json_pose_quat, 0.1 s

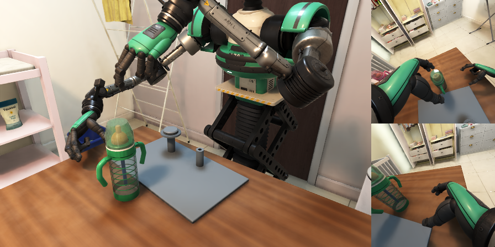R 658 -104 62, 0 79 -62, 100 0 0, 82, tips 15 -2 124, 24 95 126, 6 96 125, -10 40 66, -21 39 60. L 589 61 297, 4 -31 -95, -99 -12 0, 86, tips 15 4 125, 24 -97 125, 6 -97 125, -10 -40 66, -22 -39 60. Base. Camera 920 577 461, -62 -66 -42, -73 69 -1
{"right": {"position": [0.658, -0.104, 0.062], "rotation": [0.308, -0.635, -0.638, -0.310], "gripper": 0.082, "thumb": [0.015, -0.002, 0.124], "index": [0.024, 0.095, 0.126], "middle": [0.006, 0.096, 0.125], "ring": [-0.010, 0.040, 0.066], "little": [-0.021, 0.039, 0.060]}, "left": {"position": [0.589, 0.061, 0.297], "rotation": [0.106, 0.740, -0.653, 0.120], "gripper": 0.086, "thumb": [0.015, 0.004, 0.125], "index": [0.024, -0.097, 0.125], "middle": [0.006, -0.097, 0.125], "ring": [-0.010, -0.040, 0.066], "little": [-0.022, -0.039, 0.060]}, "base": [0.000, 0.000, 0.000]}

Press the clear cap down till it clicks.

{"done": true}
